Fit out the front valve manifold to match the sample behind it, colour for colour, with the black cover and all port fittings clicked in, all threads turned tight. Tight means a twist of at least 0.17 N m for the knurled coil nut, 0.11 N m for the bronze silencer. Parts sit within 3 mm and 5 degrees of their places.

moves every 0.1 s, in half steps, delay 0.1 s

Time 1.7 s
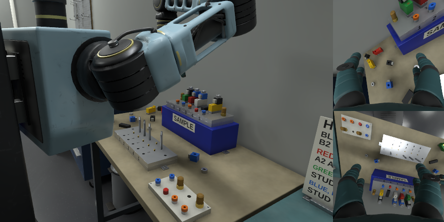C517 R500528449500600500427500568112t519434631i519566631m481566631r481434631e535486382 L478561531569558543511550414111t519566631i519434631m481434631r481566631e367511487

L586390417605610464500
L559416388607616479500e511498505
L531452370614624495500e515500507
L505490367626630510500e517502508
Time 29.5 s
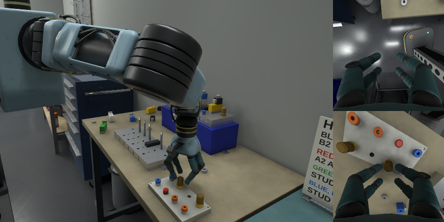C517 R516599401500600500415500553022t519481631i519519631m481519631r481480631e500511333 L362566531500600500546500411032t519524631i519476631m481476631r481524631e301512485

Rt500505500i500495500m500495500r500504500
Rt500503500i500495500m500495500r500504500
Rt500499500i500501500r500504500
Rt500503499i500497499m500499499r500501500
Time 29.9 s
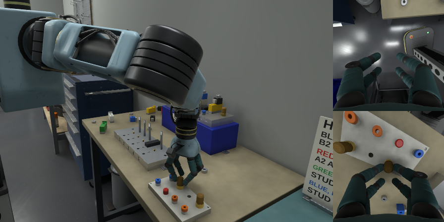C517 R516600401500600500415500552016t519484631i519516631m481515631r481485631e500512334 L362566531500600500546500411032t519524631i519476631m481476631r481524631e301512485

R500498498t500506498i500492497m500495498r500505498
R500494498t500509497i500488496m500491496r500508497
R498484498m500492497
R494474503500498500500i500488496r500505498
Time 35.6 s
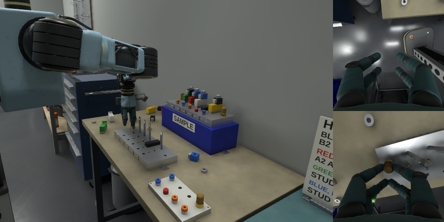C517 R458595500501600499520499402013t518486631i519515631m481506627r481493628e482521431 L362566531500600500546500411032t519524631i519476631m481476631r481524631e301512485

R508502521500648500500
R512502519500652500500
R518500516500654500500
R521500512502654500500
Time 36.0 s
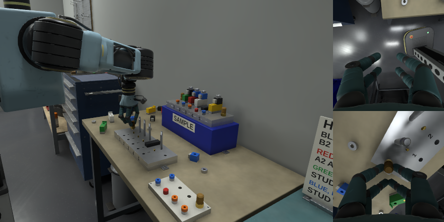C517 R459595504500600499440499420013t518486631i519515631m481506627r481493628e478522433 L362566531500600500546500411032t519524631i519476631m481476631r481524631e301512485

R523500506502654500500
R524500502502652500500
R524502496500646500500t500508497i500487495m500496498r500504498
R518500494500610500500t500503499i500496498m500499499r500502499
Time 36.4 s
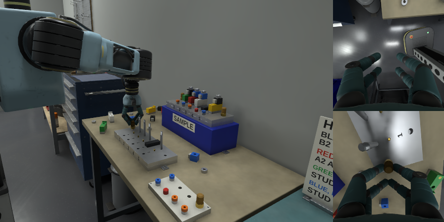C517 R463595506499600500400499497013t518486631i519515631m481506627r481493628e478522433 L362566531500600500546500411032t519524631i519476631m481476631r481524631e301512485

R508498495500558498500t500499500i500501500m500501500r500499500
R494498497502480498500t500497500i500503500m500503500r500497500
R484498498502412498500t500496500i500503500m500504500r500496500
R478498496500370500500
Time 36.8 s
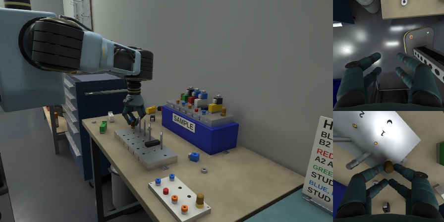C517 R464595506500600500402500522018t518483631i519518631m481508628r481491628e479522432 L362566531500600500546500411032t519524631i519476631m481476631r481524631e301512485

R475498494500352500500i500501500m500504501r500496501
R477498488500348500500m500506502r500495502
R480498484500346500500m500507503r500494503
R484498479500346500500m500506502r500495502
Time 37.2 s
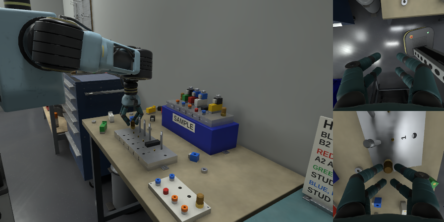C517 R460595505500600500419500442022t518481631i519519631m481513629r481486629e479521432 L362566531500600500546500411032t519524631i519476631m481476631r481524631e301512485

R488498477500348500500m500504502r500496501
R493498475500348500500m500503501
R499500474500354500500t500505500i500495500m500497501r500504501
R502500478500390500500m500496500r500504500
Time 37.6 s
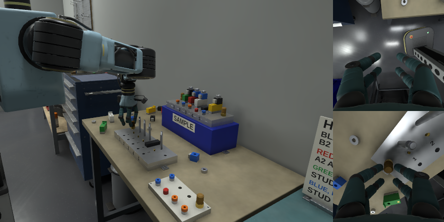C517 R458595502500600500495500400022t518481631i519519631m481518631r481482631e482520431 L362566531500600500546500411032t519524631i519476631m481476631r481524631e301512485

R503500486500442500500t500505500i500495500m500495500r500504500
R498498500500520500500t500502499i500497499m500497499r500503499
R497500510500586500500t500506497i500491496m500492497r500508497
R500500518500630500500t500510495i500486493m500488494r500513494
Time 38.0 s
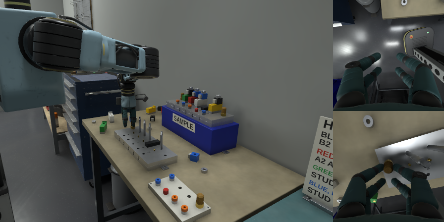C517 R458595500500600500520500402015t518484631i519516631m481513631r481487631e483520430 L362566531500600500546500411032t519524631i519476631m481476631r481524631e301512485

R504498520500648500500t500510496i500486494m500489495
R510498519500654500500t500511496i500485494m500492496r500508496
R514498517502654500500
R517498512502654500500r500506498
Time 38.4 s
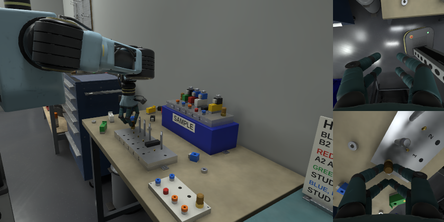C517 R459596504500600500440500420013t518486630i519515630m481506627r481494627e479522432 L362566531500600500546500411032t519524631i519476631m481476631r481524631e301512485

R521498508502652500500m500494498
R522498502500654500500
R522498498500646500500t500508497i500489496m500495498r500504498
R518498494500610500500t500503499i500496499m500498499r500501499
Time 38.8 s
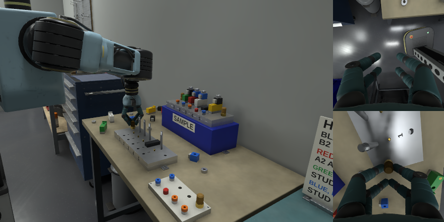C517 R463596506500600500400500497013t518486630i519515631m481506628r481494628e478522433 L362566531500600500546500411032t519524631i519476631m481476631r481524631e301512485

R510498495500558500500t500499500i500501500m500501500r500499500
R496498498500480500500t500497500i500503500m500503500r500497500
R486498499500414500500t500497500m500503500
R478498498500370500500
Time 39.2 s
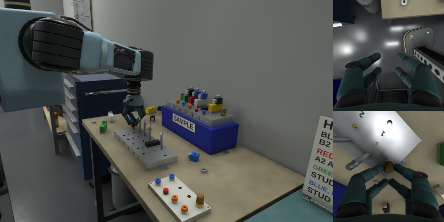C517 R464596506500600500402500522018t518483631i519518631m481508628r481492628e478522433 L362566531500600500546500411032t519524631i519476631m481476631r481524631e301512485

R477498492500352500500i500500499
R477498488500348500500i500501500m500505501r500494501
R480498482500346500500m500507502r500492502
R484498477500346500500m500507502r500493502
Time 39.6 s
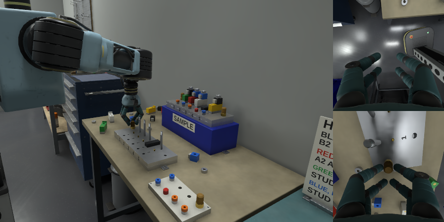C517 R460596505500600500419500442020t518482631i519518630m481512629r481488629e479522433 L362566531500600500546500411032t519524631i519476631m481476631r481524631e301512485

R489498475500346500500t501499500m500505502r500495502
R493498475500348500500m500504501
R499498474500354500500t500504500i500496500m500497501r500503501
R500500480500392500500
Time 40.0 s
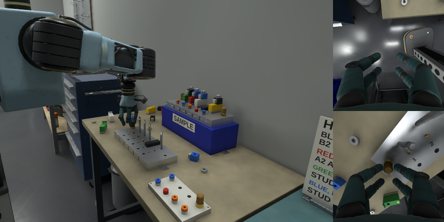C517 R458595502500600500484500401022t519481631i519519631m481517631r481483631e481521431 L362566531500600500546500411032t519524631i519476631m481476631r481524631e301512485

R501500488500442500500t500504500i500496500r500504500
R498500500500520500500t500501500i500499500m500499500r500501500
R497500510500586500500t500504499i500494498m500495498r500505498
R500500518500630500500t500508497i500488495m500489495r500511495
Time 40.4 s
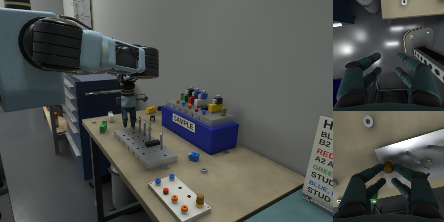C517 R458596500500600500520500402016t519484631i519516631m481514631r481486631e482520431 L362566531500600500546500411032t519524631i519476631m481476631r481524631e301512485

R504500520500648500500t500510496i500485494m500486494r500514494
R510498519502652500500
R516498517502654500500t500510496i500485494
R519498512502654500500
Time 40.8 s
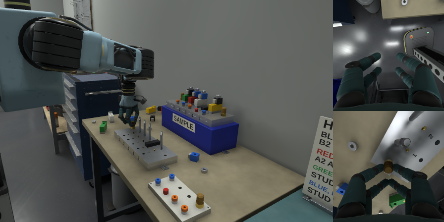C517 R459596504500600500440500420013t518485630i519515630m481506628r481494628e479522432 L362566531500600500546500411032t519524631i519476631m481476631r481524631e301512485

R521498508502654500500
R524498502502654500500
R524498498500646500500t500507498i500489496m500495498r500505498
R518498494500610500500t500502499i500496499m500498499r500502499
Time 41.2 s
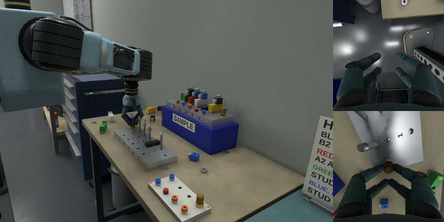C517 R463596506500600500400500497013t518485630i519515630m481506628r481494628e478522433 L362566531500600500546500411032t519524631i519476631m481476631r481524631e301512485

R510498495500558500500t500499500i500501500m500501500r500499500
R496498498500480500500t500497500i500503500m500503500r500497500
R486498499500412500500m500503500r500497500
R478498496500370500500t500498500
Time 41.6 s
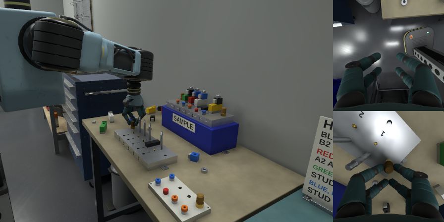C517 R464596506500600500404500528018t518484631i519517631m481508628r481492628e479522432 L362566531500600500546500411032t519524631i519476631m481476631r481524631e301512485

R477498492500352500500m500506501r500494501
R477498488500348500500m500507502r500493502
R480498484500346500500m500507502r500493502
R484500479500346500500m500505502r500495502
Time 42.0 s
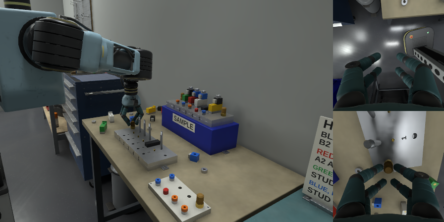C517 R461596505500600500413500451020t518482631i519518631m481513629r481487629e478522433 L362566531500600500546500411032t519524631i519476631m481476631r481524631e301512485

R488500475500346500500m500504501r500496501
R491498473500348500500t500499500i500501500
R497498474500356500500r500498501
R500498480500396500500
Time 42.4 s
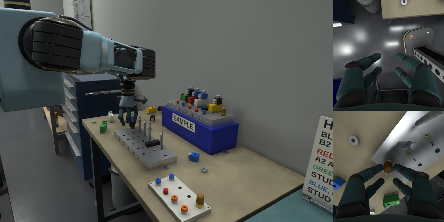C517 R458596501501600500495500400021t518481631i519519631m481519631r481482630e482521431 L362566531500600500546500411032t519524631i519476631m481476631r481524631e301512485

hold
hold
hold
hold
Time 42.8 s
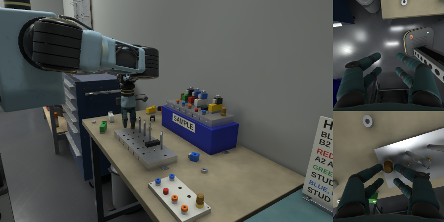C517 R458596500500600500529500404022t518481631i519519631m481519631r481481631e483520430 L362566531500600500546500411032t519524631i519476631m481476631r481524631e301512485

hold
R502500496500494500500t500504500i500496500m500496500r500506499
R502500498500498500500r500506499
R498500504500540500500t500504500i500496500r500505500
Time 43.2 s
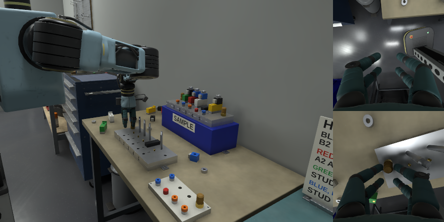C517 R459596500500600500531500405018t518483631i519517631m481517631r481484631e483520430 L362566531500600500546500411032t519524631i519476631m481476631r481524631e301512485

R499498512500592500500t501500500i500498500r500501500
R500498518500630500500t500503498i500495498m500496498r500504498
R504498520500646500500t500507497i500489496m500490496r500510496
R508498519502652500500t500510496i500485494m500487494r500513494
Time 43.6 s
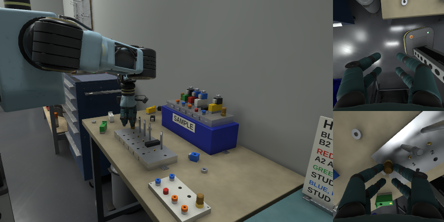C517 R459596503500600499469499405015t518484630i519515630m481512629r481489629e480521432 L362566531500600500546500411032t519524631i519476631m481476631r481524631e301512485

R514498517502654500500t500509497m500490496r500510496
R519498512502654500500
R521498508502652500500
R522498504500652500500
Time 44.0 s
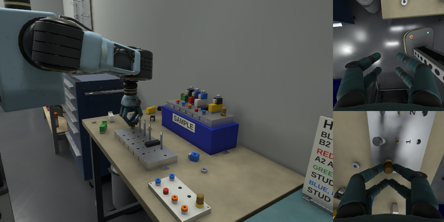C517 R461596505500600500406500465013t518485630i519515630m481507627r481494627e478522433 L362566531500600500546500411032t519524631i519476631m481476631r481524631e301512485

R524498500500646500500t500506498i500489496m500496499r500504498
R518498496500610500500t500502500i500496499m500499500r500501500
R510498497500558500500t500499500i500501500m500501500r500499500
R498498498500480500500t500498500i500502500m500502500r500498500
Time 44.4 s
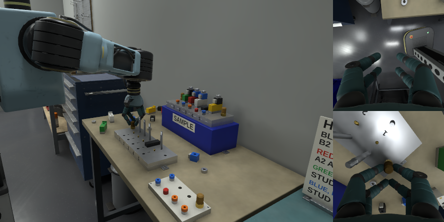C517 R464596506500600500405500531016t518484630i519516631m481508628r481493628e479522432 L362566531500600500546500411032t519524631i519476631m481476631r481524631e301512485

R486498499500414500500r500498500
R480498496500370498500
R477498492502352500500t500501500
R477498486502348500500
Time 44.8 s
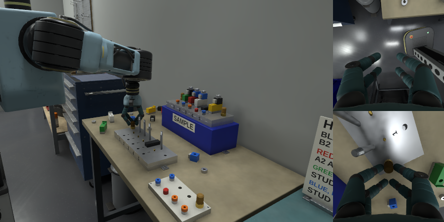C517 R462596506500600500404500472018t518483630i519518631m481509628r481492628e478522433 L362566531500600500546500411032t519524631i519476631m481476631r481524631e301512485

R480500482500346500500
R484500479500346500500
R488498477500346500500
R491498475500348500500
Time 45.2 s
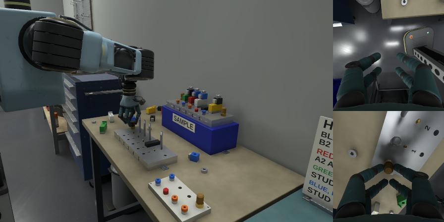C517 R459596503500600500463500407018t518483630i519518631m481509628r481492628e480521432 L362566531500600500546500411032t519524631i519476631m481476631r481524631e301512485

R497498474500354500500t500498500i500496500m500504503r500496503
R500498480500392500500
R503498488500442500500t500499501i500499501
R500500500500520500500t500503499i500496498m500498499r500502499
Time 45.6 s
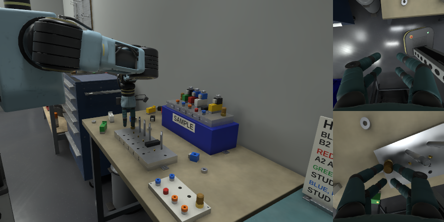C517 R458596500500600500526500404018t518482630i519516631m481512630r481488630e483521430 L362566531500600500546500411032t519524631i519476631m481476631r481524631e301512485

R499500512500586500500t500507498i500490496m500492497r500509497
R500500518500630500500t500510496i500485493m500488494r500513494
R504498520500648500500t500508497
R508498519500652500500t500508497i500485494m500492496
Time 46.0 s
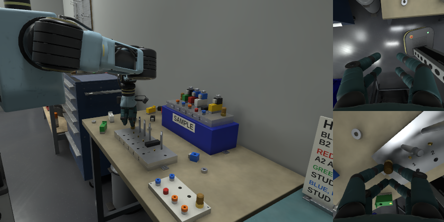C517 R459596503500600500469500405014t518485630i519515630m481507628r481495628e481521431 L362566531500600500546500411032t519524631i519476631m481476631r481524631e301512485

R514498517500654500500r500507497
R517498514502654500500
R521498510502654500500t500508498m500493497
R522498504502652500500
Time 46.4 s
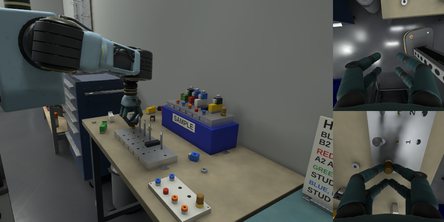C517 R461596505500600500406500465013t518485630i519515630m481507628r481495628e478522433 L362566531500600500546500411032t519524631i519476631m481476631r481524631e301512485

R524498500500646500500t500506498i500489496m500494498r500505498
R518498496500608500500t500502499i500496499m500498499r500502499
Rt500499500i500501500m500501500r500499500
R498498498500480500500t500497500i500502500m500503500r500497500
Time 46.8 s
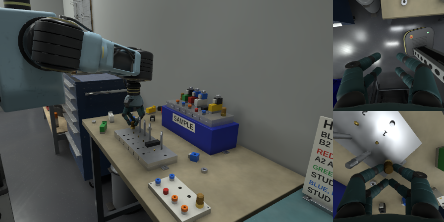C517 R464596506500600500405500531016t518484630i519516631m481508628r481494628e479523432 L362566531500600500546500411032t519524631i519476631m481476631r481524631e301512485

R488498499500414500500r500498500
R480498498500368500500
R477498492500352500500t500502500
R477498488500348500500
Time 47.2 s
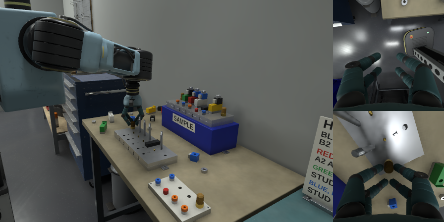C517 R462596506500600500404500471019t518482630i519518631m481510628r481492628e478522433 L362566531500600500546500411032t519524631i519476631m481476631r481524631e301512485

R480498482502348500500
R484500479502346500500
R488500475500346500500
R491500473500346500500t500501499
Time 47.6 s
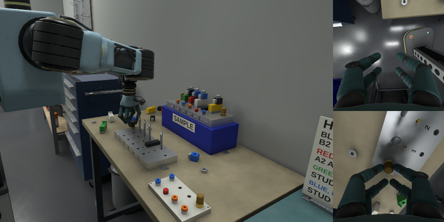C517 R459596503500600500462500407018t518484630i519518631m481510628r481492628e480521432 L362566531500600500546500411032t519524631i519476631m481476631r481524631e301512485

R497498474500354500500t500498501i500495500m500503503r500495503
R500498480500390500500
R503498488500442500500t500499500i500499499m500503501r500497501
R500498500500520500500t500505498i500494497m500496498r500506497
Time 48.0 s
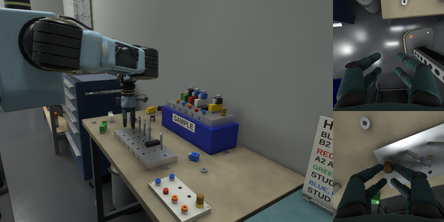C517 R459596500500600500529500404018t518482631i519516631m481513630r481488631e483521430 L362566531500600500546500411032t519524631i519476631m481476631r481524631e301512485

R499500512500588500500t500509497i500488495m500490496r500512495
R500500518500632500500t500509497i500486494m500488495r500513494
R504498520500648500500t500508497r500509496
R510498519500652500500i500485495m500492497
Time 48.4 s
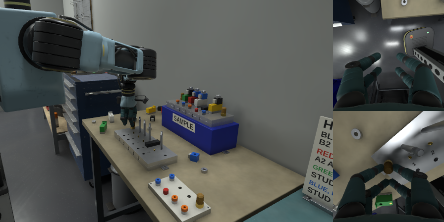C517 R459596503500600500469500405014t518485630i519515630m481507628r481495628e481521431 L362566531500600500546500411032t519524631i519476631m481476631r481524631e301512485

R514498517500652500500
R517498512502654500500
R521498508502654500500
R524500504500654500500
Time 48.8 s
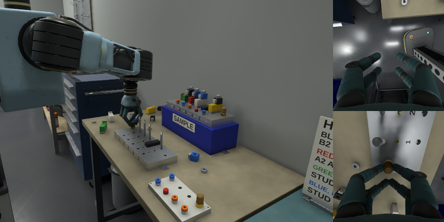C517 R461596505500600500406500465013t518485630i519514631m481507628r481495628e478522433 L362566531500600500546500411032t519524631i519476631m481476631r481524631e301512485

R524500500500646500500t500506498i500489495m500494497r500506497
R518498496500608498500t500502499i500496498m500498499r500502499
R512498497500558498500t500499500i500501500m500501500r500499500
R498498498500480500500t500497500i500503500m500503500r500497500
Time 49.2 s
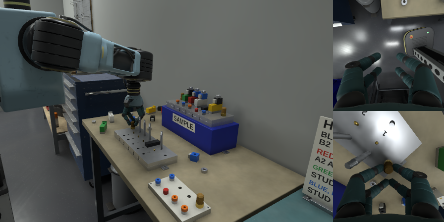C517 R464596506500600500405500531016t518484630i519516631m481508629r481494628e479523432 L362566531500600500546500411032t519524631i519476631m481476631r481524631e301512485

R488498499500414500500
R480500496500370500500t500499500
R477498492500352500500t500502500
R477498488500346500500
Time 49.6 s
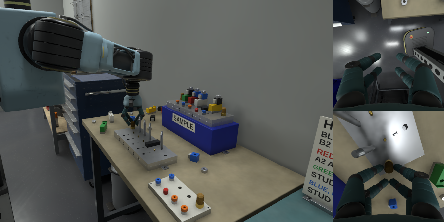C517 R462596506500600500401500483020t518482630i519518631m481510629r481492628e478522433 L362566531500600500546500411032t519524631i519476631m481476631r481524631e301512485

R478498484500346500500
R482500480500346500500t500500501m500504501r500495501
R488500475500346500500
R493498473500346500500
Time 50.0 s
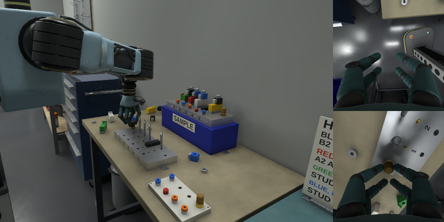C517 R459596503500600500463500407019t518483631i519518631m481512629r481489629e480522432 L362566531500600500546500411032t519524631i519476631m481476631r481524631e301512485

R497498474500356500500t500500499m500502500
R500498480500398502500
R501498488500446502500
R499500494500480500500
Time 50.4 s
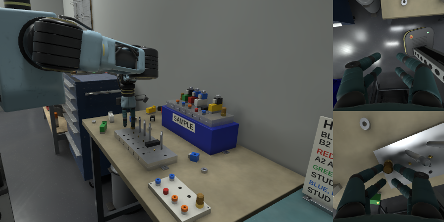C517 R459596500500600500525500403019t518483630i519518631m481514629r481487629e483521430 L362566531500600500546500411032t519524631i519476631m481476631r481524631e301512485

hold
hold
R500498496
R500498496500498500500t501502501i500496500m500499502r500500502
R499498494500492500500
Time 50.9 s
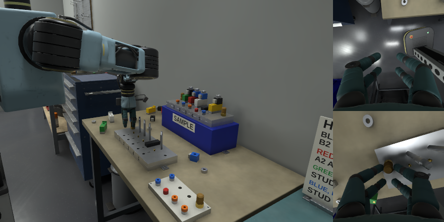C517 R458596500500600500530500404019t518483630i519518631m481514629r481487629e483521430 L362566531500600500546500411032t519524631i519476631m481476631r481524631e301512485

R500498498500516502500t500497501
R499498508500566502500t500501499i500497499m500499499r500501499
R500500516500614500500t500506498i500492497m500493497r500507497
R502500520500642500500t500510496i500487494m500488494r500512494
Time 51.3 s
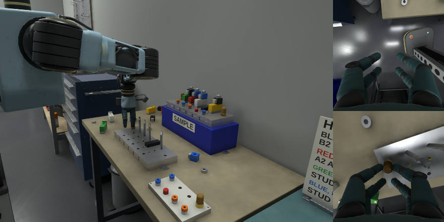C517 R458596501500600500511500401016t519483631i519515631m481513630r481488630e482521431 L362566531500600500546500411032t519524631i519476631m481476631r481524631e301512485

R506498520500650500500t500509497i500486494m500489495
R512498519500652500500t500509497i500485494m500492497r500508497
R517498514500654500500r500506498
R519498510500654498500
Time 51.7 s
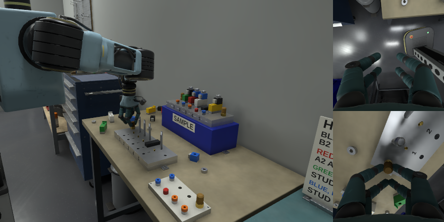C517 R460596504499600500431499427014t519485630i519515630m481506628r481494627e479522432 L362566531500600500546500411032t519524631i519476631m481476631r481524631e301512485

R523498506500654498500
R524498502502654498500
R522498496502630500500t500504499i500492498m500497499r500503499
R516498494502588500500t499500500i500499500m500500499r500500499
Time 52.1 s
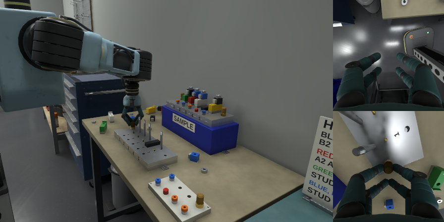C517 R463596506500600500400500508014t519485630i519515630m481506628r481494628e479523432 L362566531500600500546500411032t519524631i519476631m481476631r481524631e301512485

R504498498500518500500t500498500i500502500m500502500r500498500
R492498499500444500500t500497500i500502499m500502500r500498500
R482498500500388500500m500502500r500498500
R478498496500358500500t500501500
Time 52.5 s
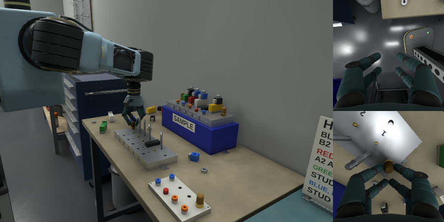C517 R464596506500600500402500522018t518483630i519517631m481508628r481492628e479523432 L362566531500600500546500411032t519524631i519476631m481476631r481524631e301512485

R475498490500348500500
R478498484500346500500
R482500480500346500500
R486500477500348500500
